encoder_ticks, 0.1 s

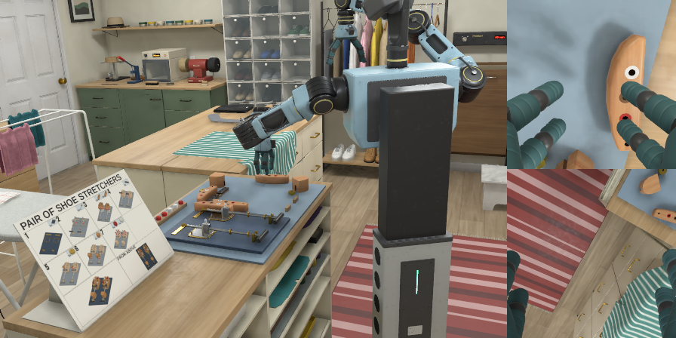R joints 134 -13 -120 36 147 -105 -45, 469 62 1375, 0 0 -100, 0 100 0, 112, tips 19 -66 131, 19 66 131, -19 66 131, -19 -66 131. L joints 33 57 -37 89 -118 92 -4, 462 397 962, -1 0 -100, 92 -39 -1, 46, tips 19 31 131, 19 -31 131, -19 -31 131, -19 31 131. Torso joints 828. Base. Camera -1503 590 1605, 95 -7 -31, -9 -99 -5
3572,1895,681,2453,3718,855,1534,112,19,-66,131,19,66,131,-19,66,131,-19,-66,131,2420,2691,1629,3064,703,3091,2003,46,19,31,131,19,-31,131,-19,-31,131,-19,31,131,828,0,0,2048

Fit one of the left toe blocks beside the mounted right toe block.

3574,1895,682,2455,3719,856,1536,112,19,-66,131,19,66,131,-19,66,131,-19,-66,131,2432,2661,1617,3045,683,3088,2028,46,19,31,131,19,-31,131,-19,-31,131,-19,31,131,828,0,0,2048
